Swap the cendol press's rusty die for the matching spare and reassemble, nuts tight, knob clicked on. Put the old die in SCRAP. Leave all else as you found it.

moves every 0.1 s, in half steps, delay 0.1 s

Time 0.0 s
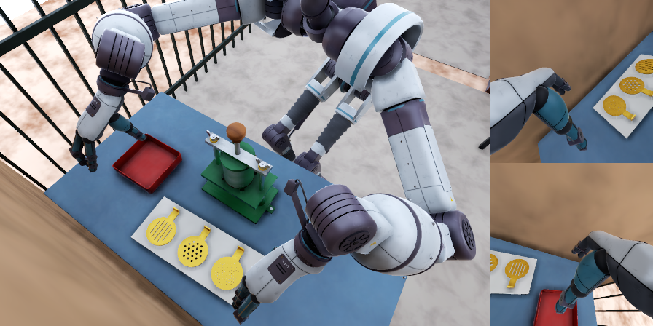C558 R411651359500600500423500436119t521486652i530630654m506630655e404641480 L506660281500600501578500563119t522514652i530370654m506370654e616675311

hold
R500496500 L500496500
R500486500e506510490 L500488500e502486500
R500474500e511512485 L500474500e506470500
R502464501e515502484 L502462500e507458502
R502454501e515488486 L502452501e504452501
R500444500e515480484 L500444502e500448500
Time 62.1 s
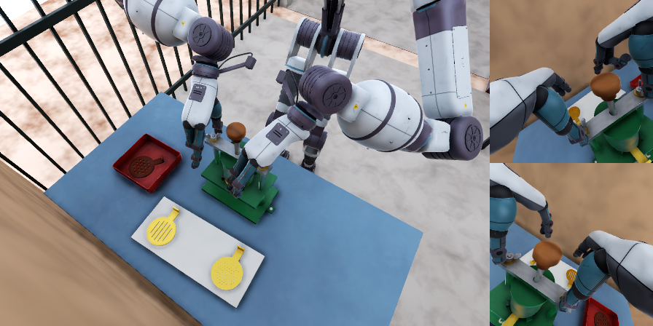C558 R472649360503597478461481410079t517489652i521622655m509554593e396593477 L499649341478597495568519571114t526510653i529376654m505376654e631655370

R453500470t504503502e497494511 L451500475t495498501
R442502498t502505502e488494536 L443502504t497495501
R449498527t500506502e485492555 L455498534t499494502
R468502547t498505501e486496559 L476500551t502494502
R499498554t495502500e489496548 L505498554t504496501
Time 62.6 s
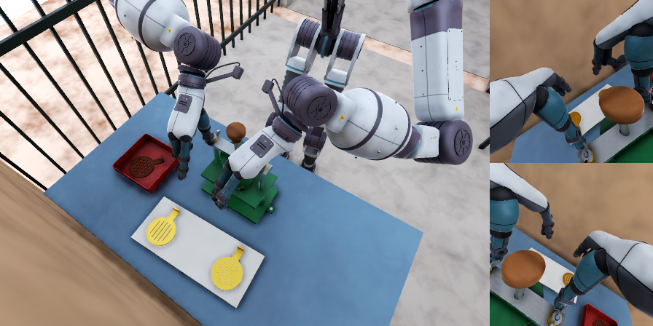C558 R464650354503598478460481410078t526490653i521622655m509554593e395592479 L491649336478597495568519571115t518512652i529376654m505376654e622655368

R527502551t494499499 L533502548t505500500
R549502529t495495498 L553500522t505503499
R558500502t498493498 L556500494t503506498
R550500471t501493498 L542500463t500507498
R531500449t504495499e515502438 L521504445
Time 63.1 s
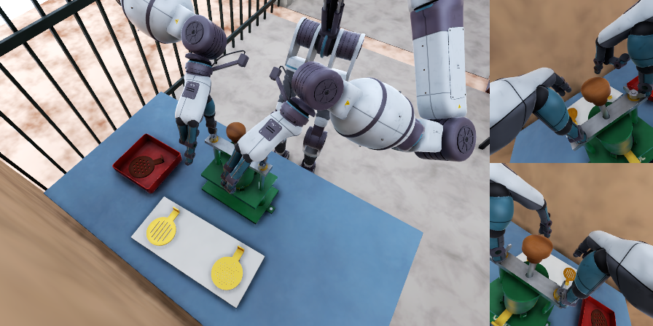C558 R468650364503597477461481410074t517494653i521622655m509554593e395593482 L497649345478597494568520571108t525504654i529376654m505376654e629656371

R499500445t505498500e510494458 L490502445t496503499
R472500453t506501501e502492485 L467502457t495500500
R457502478t504504502e495496514 L452500483t495497501
R454500499t501505502e491494529 L454498505t497495502
R464500513t499506502 L468498520t500494502
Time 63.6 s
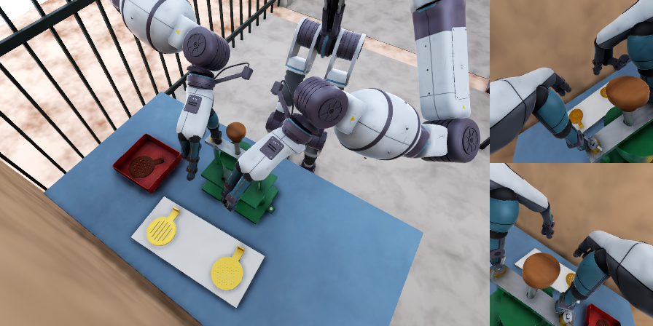C558 R469650353503598478461481410082t523486652i521622655m509554593e397593474 L496649335478597495568519571117t521514651i529376654m505376654e626654368

R476500520t497505501 L481500523t503494502
R487500522t495503500 L491500521t506496502
R490500519t492501499 L493500520t508497501
R492502516t490498499 L494502518t510499501
R493502514t489496499 L494500516t512501501
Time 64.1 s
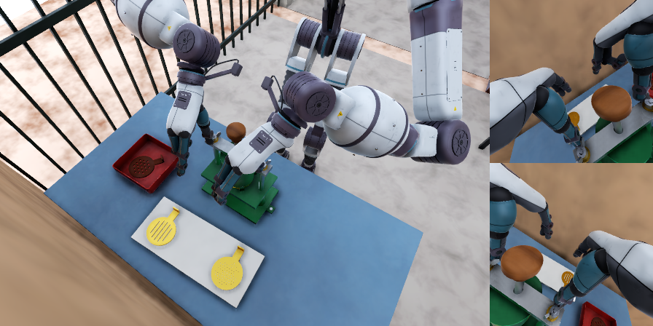C558 R463649356503597478460481411071t529497654i521622655m509554593e395592481 L490649339478597495569519570109t513506653i529376654m505376654e622655368

Rt488494498 Lt515502500
Rt488493497 L495500512t517503500
R498502507t488491497 Lt518505499
Rt488490496 Lt518507499
Rt488489496 Lt519508499
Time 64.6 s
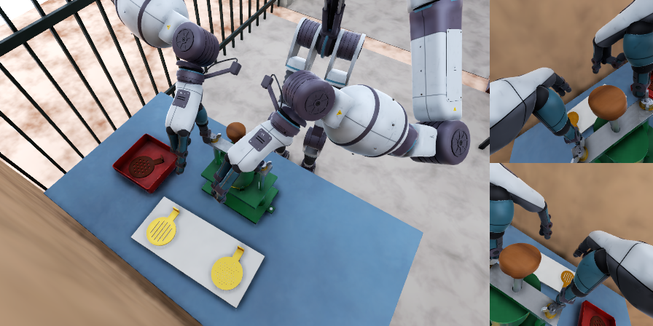C558 R462649357503597477459481411070t524498655i521622655m509554593e395592482 L490649340478598495569519570106t515502653i529376654m505376654e622655368

Rt491489496 Lt519509499
Rt492489496 Lt520509499
Rt493489496 Lt520509499
Rt494488495 L495500514t521510498
Rt495488495 Lt521510498
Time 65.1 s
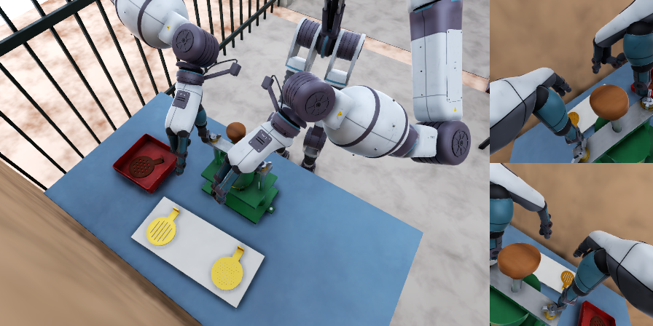C558 R462650357503597477459481411073t519495654i521622655m509554593e395592482 L490649339478598495570519569108t518504654i529376654m505376654e622655368

R500500502t495488495 L494498508t521511497
R502498491t496487496 L495496495t521511497
R506492484t497487496 L497490486t521511497
R510480481 L501480481
R509464487t501495499e502480483 L506464484t511508498e496480483
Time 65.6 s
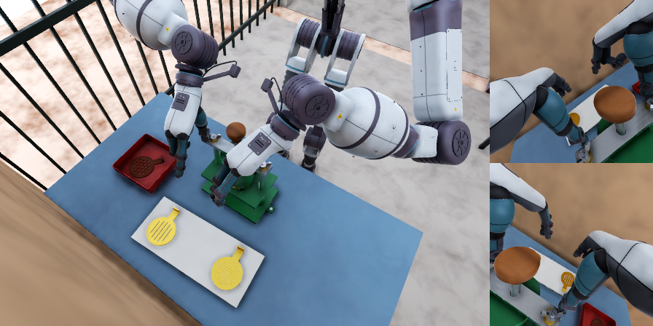C558 R462649354503597478460481410082t516486651i521622655m509554593e395592479 L490649337478597495570519569113t528509653i529376654m505376654e622655368

R501452498t503502501e497472497 L514450490t507506498
R486444518t505509503e491466523 L530442488t502502499
R470444536t504509503e486468551 L548440484t489495501
R455438550t503506502e483466572 L563438478t483493502
R450434556e484466582 L570434476t485494502
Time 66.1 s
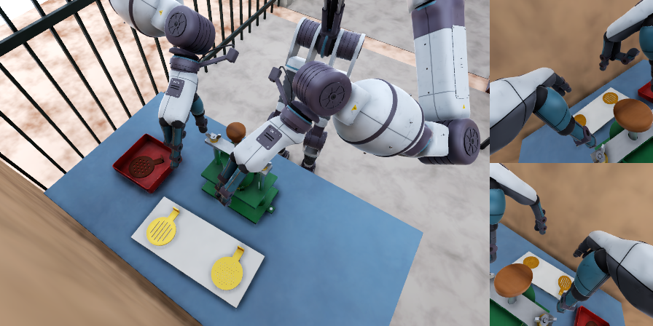C558 R460638356503597478460481410079t520489652i521622655m509554593e394586482 L495637333478597495568519571118t537515651i529376654m505376654e624649363

R452438555e487468581 L568438477
R457442550e492470574 L563440478t497498500
R466458537 L549456483
R476472527 L534472487
R485482514 L516482492
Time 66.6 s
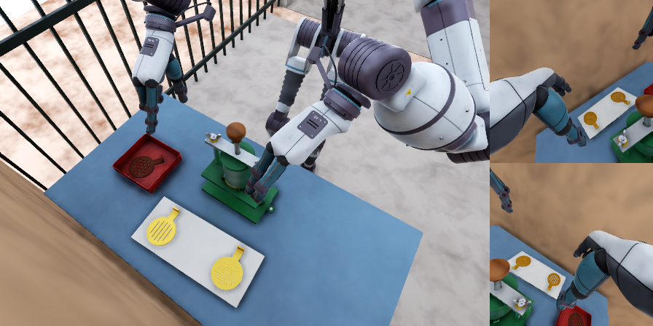C558 R449623369503597477460480410077t522491653i521622655m509554593e391578501 L511623328478597495568519571112t522508653i529376654m505376654e635640360

L505494495
hold
hold
hold
hold
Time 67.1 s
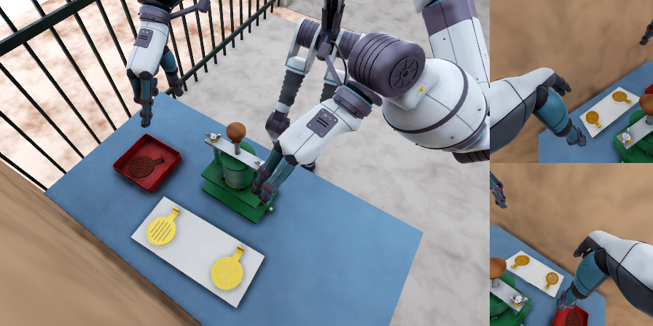C558 R447621371503597478460481410077t522491653i521622655m509554593e391578504 L513621326478597495568519571112t522508653i529376654m505376654e637639359

hold
hold
hold
hold
hold
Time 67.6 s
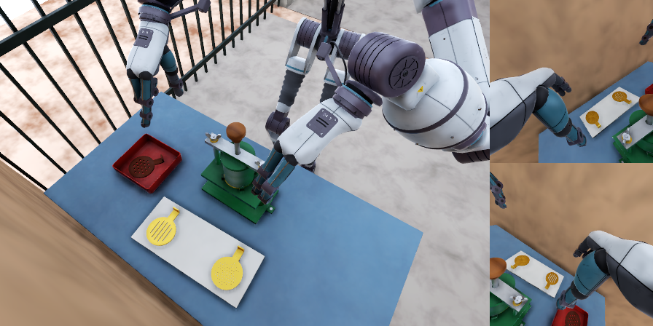C558 R447621371503597478460481410077t522491653i521622655m509554593e391578504 L513620326478597495568519571112t522508653i529376654m505376654e637639359

hold
hold
hold
hold
hold
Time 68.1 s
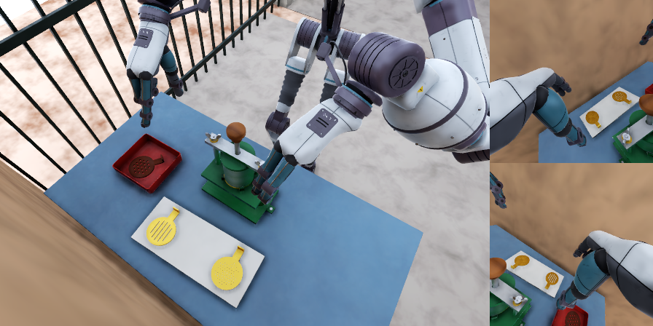C558 R447621371503597478460481410077t522491653i521622655m509554593e391578504 L513621326478597495568519571112t522508653i529376654m505376654e637639359

done
